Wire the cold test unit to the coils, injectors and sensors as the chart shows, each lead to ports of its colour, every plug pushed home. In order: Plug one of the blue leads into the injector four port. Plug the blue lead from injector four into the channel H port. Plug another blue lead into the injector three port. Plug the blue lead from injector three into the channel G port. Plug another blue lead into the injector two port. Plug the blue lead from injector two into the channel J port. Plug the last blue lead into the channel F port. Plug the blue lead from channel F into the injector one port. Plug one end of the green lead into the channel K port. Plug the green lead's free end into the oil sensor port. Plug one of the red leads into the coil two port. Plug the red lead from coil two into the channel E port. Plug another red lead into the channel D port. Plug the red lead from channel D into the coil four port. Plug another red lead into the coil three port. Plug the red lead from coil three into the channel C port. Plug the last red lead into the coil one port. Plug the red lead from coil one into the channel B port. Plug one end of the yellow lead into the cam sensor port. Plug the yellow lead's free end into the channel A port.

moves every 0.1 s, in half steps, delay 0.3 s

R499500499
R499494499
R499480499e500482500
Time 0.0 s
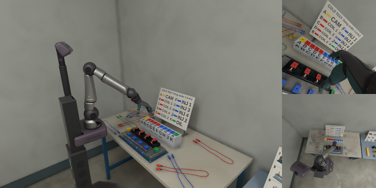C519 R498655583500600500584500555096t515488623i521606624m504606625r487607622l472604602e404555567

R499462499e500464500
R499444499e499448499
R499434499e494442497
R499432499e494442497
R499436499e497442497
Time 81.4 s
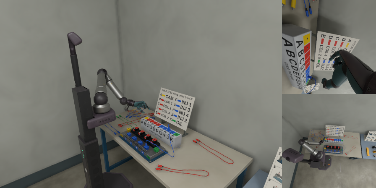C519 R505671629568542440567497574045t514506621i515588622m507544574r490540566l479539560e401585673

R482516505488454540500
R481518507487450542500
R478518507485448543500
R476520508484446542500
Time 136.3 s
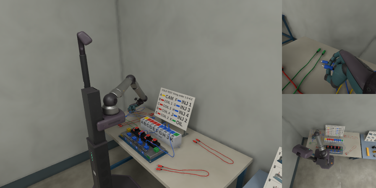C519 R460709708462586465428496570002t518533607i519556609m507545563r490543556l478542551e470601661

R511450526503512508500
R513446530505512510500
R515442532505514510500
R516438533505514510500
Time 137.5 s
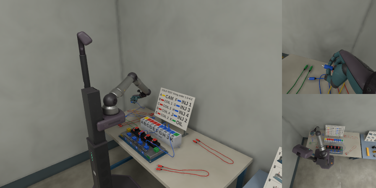C519 R466684724443580482446481582002t518533607i519556609m507545563r490543556l478542551e475594655

R515436535509516511500
R515436535509516511500e512490487
R515436535509516511500e512490487
R515434535509516508500e509486487
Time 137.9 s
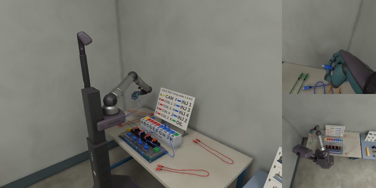C519 R468673730438577490455475586002t518533607i519556609m507545563r490543556l478542551e476592653

R513434533509514508500
R512434532509514508500
R513434530509516508500
R513432530509516508500
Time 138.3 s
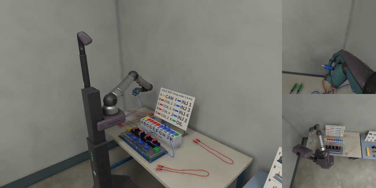C519 R471663737433574499464469588002t518533607i519556609m507545563r490543556l478542551e477589651

R512428529510516509500
R511428526510516509500
R510426525510516509500
R508424524510516506500t500508496i502488493
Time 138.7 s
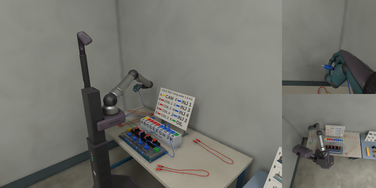C519 R473653743430571508473463589002t518533607i519556609m507545563r490543556l478542551e477586649

R505422521510516506500
R507420519510516506500
R505418518510516506500
R504418517510516506500
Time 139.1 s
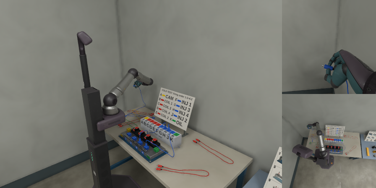C519 R474641748428567518482457589002t517533607i518556609m507545563r490543556l478542551e476582647

R502416515512516508500
R502414513512516508500
R503412511512516505500e493466475
R502408510512516505500
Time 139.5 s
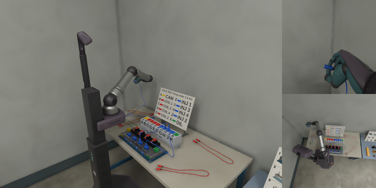C519 R475628752428563528492452587002t517533607i518556609m507545563r490543556l478542551e474576644

R500408508512516505500
R500408508512516505500
R499406510512516505500
R498406509512516505500
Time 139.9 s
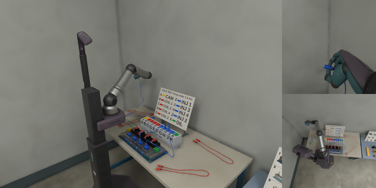C519 R476614754429559538501447584002t517533607i518556609m507545563r490543556l478542551e473570640

R498406509512516505500
R499406507513516504500
R499406507513516504500
R499406507513516504500
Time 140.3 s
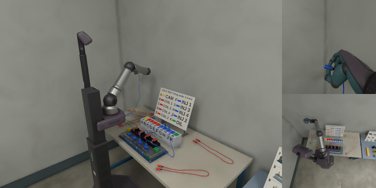C519 R476600757431554548510442581002t517533607i518556609m507545563r490543556l478542551e470565636

R499406507513518504500
R499406507513518504500
R499406507511516502500
R498406509511516502500
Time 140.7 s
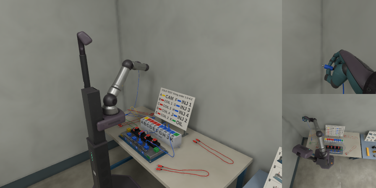C519 R476585759434549557518437575002t517533607i518556609m507545563r490543556l478542551e466560633

R498408509511516502500
R499408507513516501500
R499414504513516501500
R499438501
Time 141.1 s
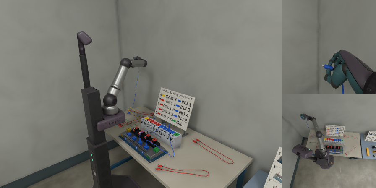C519 R476570761439544566525432569002t517533607i518556609m507545563r490543556l478542551e462557631

R497462500
hold
R500494497501502501500
hold
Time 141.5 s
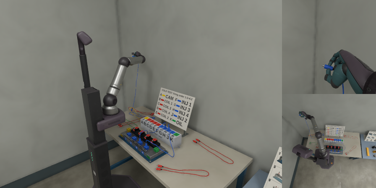C519 R476558763444540573531429563002t517533607i518556609m507545563r490543556l478542551e460555629

hold
hold
hold
hold
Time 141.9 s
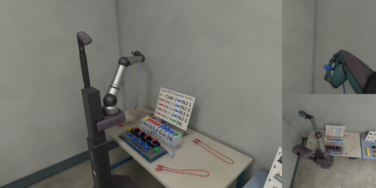C519 R476557763445539573532428562002t517533607i518556609m507545563r490543556l478542551e460555629

hold
R500498494
Rt499508495i502488492
hold
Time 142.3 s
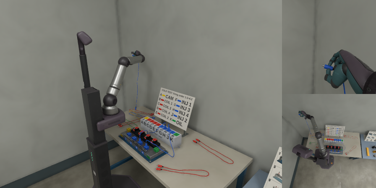C519 R476557763445539573532428562002t517533607i518556609m507545563r490543556l478542551e460555629

hold
R499474499503504500500t502508496i497491495
R499452501506508500500
R497434503508510500500
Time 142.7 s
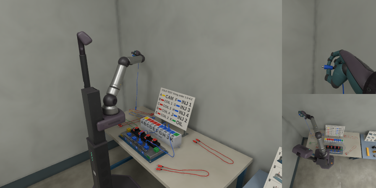C519 R476557763445539573532428562001t515534607i525555608m507545563r490543556l478542551e460555629

R497432503508512500500t503508495i498490494
R499436504508512500500
R499442504508512500500
R499446501507510501500
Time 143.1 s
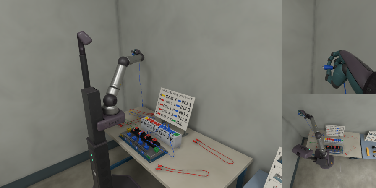C519 R476550764448537577534427559001t515534607i522555609m507545563r490543556l478542551e458554629

R499452501507508501500
R499456501506508500500
R497464500506506500500
R499468499506506500500
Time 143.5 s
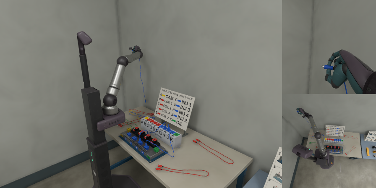C519 R476541766452534581538425554002t516534607i521556609m507545563r490543556l478542551e457553629

R499474499
R500480497503504500500t503508495
R500486497
hold
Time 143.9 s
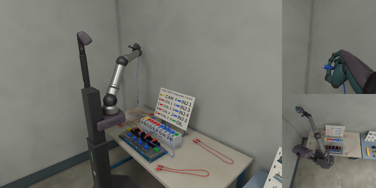C519 R476535766455532584539423550002t516534607i521556609m507545563r490543556l478542551e456553630

hold
R498496496
hold
hold
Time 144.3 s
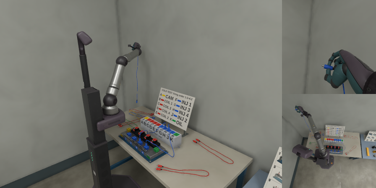C519 R476533767456531584540423549002t518533607i521556609m507545563r490543556l478542551e455553630

hold
hold
hold
hold
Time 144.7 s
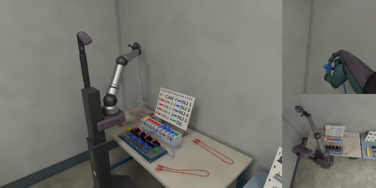C519 R476533767456531584540423549002t518533607i521556609m507545563r490543556l478542551e455553630

hold
hold
hold
hold
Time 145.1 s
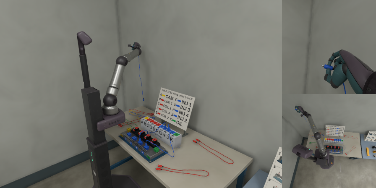C519 R476533767456531584540423549002t518533607i521556609m507545563r490543556l478542551e455553630

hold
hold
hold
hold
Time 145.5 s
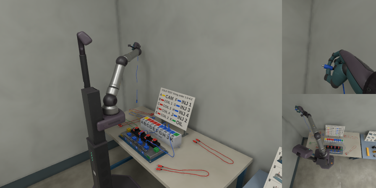C519 R476533767456531584540423549002t518533607i521556609m507545563r490543556l478542551e455553630

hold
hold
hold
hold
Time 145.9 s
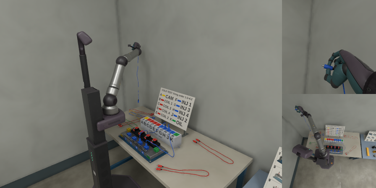C519 R476533767456531584540423549002t518533607i521556609m507545563r490543556l478542551e455553630

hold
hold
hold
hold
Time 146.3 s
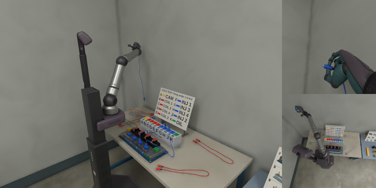C519 R476533767456531584540423549002t518533607i521556609m507545563r490543556l478542551e455553630

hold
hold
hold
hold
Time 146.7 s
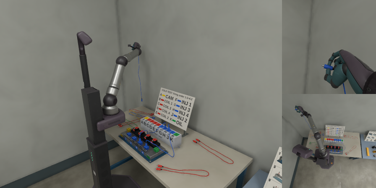C519 R476533767456531584540423549002t518533607i521556609m507545563r490543556l478542551e455553630

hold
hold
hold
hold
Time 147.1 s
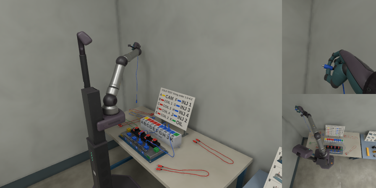C519 R476533767456531584540423549002t518533607i521556609m507545563r490543556l478542551e455553630

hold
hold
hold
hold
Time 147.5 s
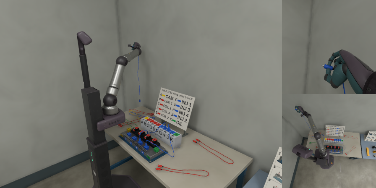C519 R476533767456531584540423549002t518533607i521556609m507545563r490543556l478542551e455553630

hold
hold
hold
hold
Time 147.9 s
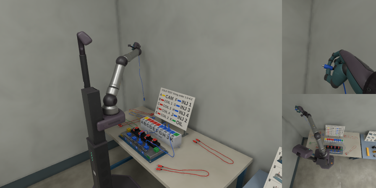C519 R476533767456531584540423549002t518533607i521556609m507545563r490543556l478542551e455553630

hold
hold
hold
Rt502508496i500489493
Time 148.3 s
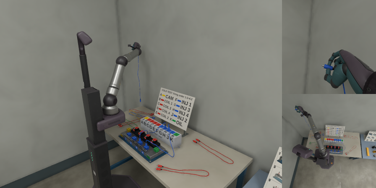C519 R476533767456531584540423549002t518533607i521556609m507545563r490543556l478542551e455553630

hold
hold
hold
hold
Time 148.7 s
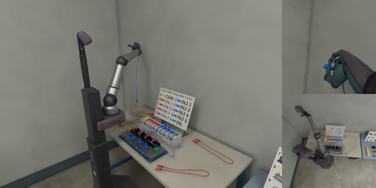C519 R476533767456531584540423549002t519533607i520556609m507545563r490543556l478542551e455553630

hold
hold
hold
hold
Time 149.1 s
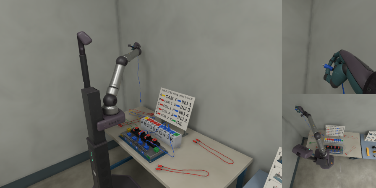C519 R476533767456531584540423549002t520533607i519556609m507545563r490543556l478542551e455553630

hold
hold
hold
hold
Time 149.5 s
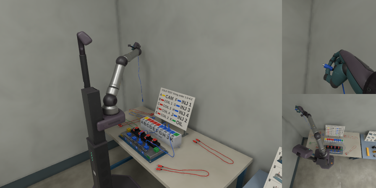C519 R476533767456531584540423549002t520533607i519556609m507545563r490543556l478542551e455553630

Rt499509496
R498498493500498500500
R494496489501496499500
R486496480501492496500
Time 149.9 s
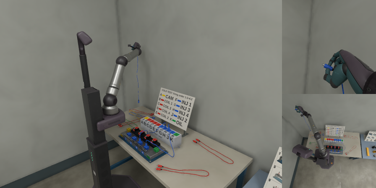C519 R476533767456531584540423549002t520533607i519556609m507545563r490543556l478542551e455553630

R474494469503486494500
R464494457504480490500
R455494449505476488500
R449494446506474490500
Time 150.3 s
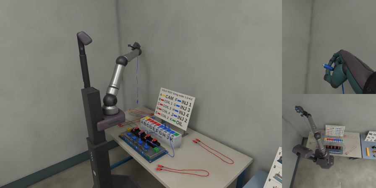C519 R475533765454531583538422550002t519533607i519556609m507545563r490543556l478542551e455553629

R446494444506472490500e504486471
R446494444508472491500t500511494i503487492
R446494444508472491500t499510495i502488493
R446496446509472492500t500512493i503486491
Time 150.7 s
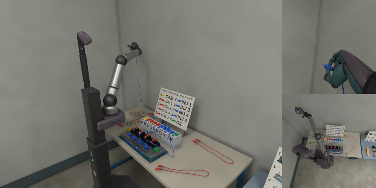C519 R467532758446532578527419552002t519533607i519556609m507545563r490543556l478542551e455550624

R446496449509474492500t500511494i502487492r500500499
R446494449508474494500i501486491
R448494451508474494500t501508495i501489493m500501499
R448494451508474494500
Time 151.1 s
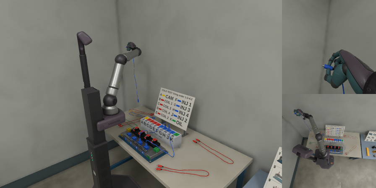C519 R458532750436531571515415551002t517533607i520556609m507545563r490543556l478542551e455548619

R446494452507472493500
R446494452507472493500
R445494451505472491500
R446492449505472488500t500509495i502488493
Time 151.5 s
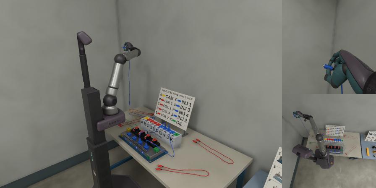C519 R450531742428530563505413548002t518533607i519556609m507546562r490543556l478542551e454547617

R443488447506472487500t500508496
R440488444506472484500i501489493
R438488440506472484500
R437488436509472484500
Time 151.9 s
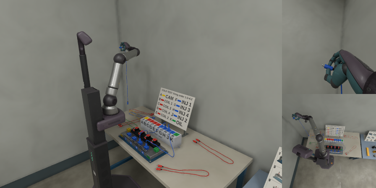C519 R441531735421533552493411546002t518533607i520556609m507546562r490543556l478542551e453546615

R435490431509472484500
R432488426512476484500
R430490419512478484500
R426490412513482485500
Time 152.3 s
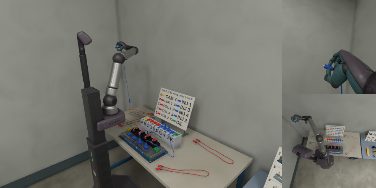C519 R431529725417538541479411540002t517533607i518556609m507546562r490543556l478542551e450544613

R424490405513484488500t501509495i503488493
R422490398515488492500t501511493i503486491m500499501
R420490394517490493500t501513492i503484490
R426496394517494496500t501515491i504483488
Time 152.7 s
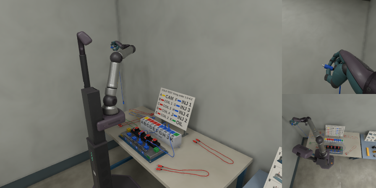C519 R419528713416542534468411531002t517533607i518556609m507546562r490543556l478542551e444541605

R436506397515496498500t501517491i504481487
R456524408511498502500t502518489i504480485
R481544422506498505500
R506562436502496507500i504480486
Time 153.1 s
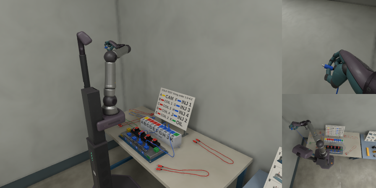C519 R407527697416542534463409521001t517534606i519556609m507545563r490543556l478542551e434538591

R525574448499494510500
R536580457498494509500
R539582462498492509500
R533580466499490507500
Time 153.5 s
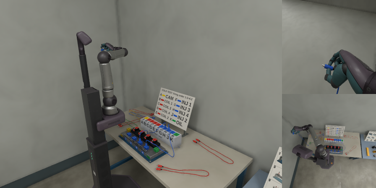C519 R404534685415538535466408518001t517534606i519556609m507545563r490543556l478542551e427538583

R528576469500488506500
R521570473500486503500
R516566476501486501500
R509560478503486500500
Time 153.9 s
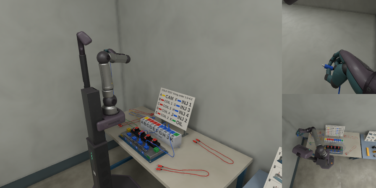C519 R409547679411534531470406517001t517534606i519556609m507545563r490543556l478542551e428538584

R503556481504488498500t501514492i503483489m500501499
R498550482503490497500
R493546483504492496500t501510495i502486492
R491542484t501507496i502489493
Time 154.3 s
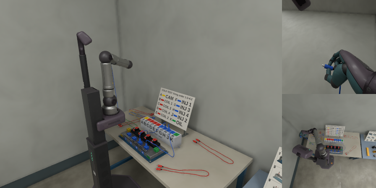C519 R412557675409533525470406514001t517534606i519556609m507545563r490543556l478542551e432538588

R491540484504498496500
R491538486503502497500t501508496
R492538485503506497500
R492538485501508496500
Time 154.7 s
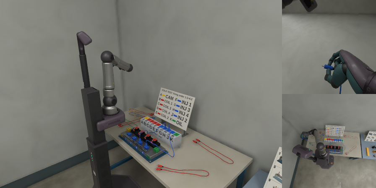C519 R410565673409534522468406511002t517534607i520556609m507546562r490543556l478542551e433538590

R493538483501510496500
R496538483501512496500
R500536482500512497500
R503536481500512497500
